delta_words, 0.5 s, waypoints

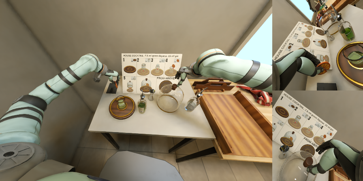R 224 343 375, -18 98 3, 17 0 98, 50, tips 13 8 104, 17 70 105, 3 70 105. L -145 413 441, -3 100 4, -89 -1 -47, 0, tips 13 -33 104, 17 -45 105, 3 -45 105. Base. Head 13 43. Camera 565, -1 74 67, 100 2 0

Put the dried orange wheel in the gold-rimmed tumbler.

R right 0 tipaway 0 open 1t500500500i500500500m500501500 L right 47 up 21 near 63 ccw 34 tipright 1t501490496i500507497m500503498 B500500500 E500500
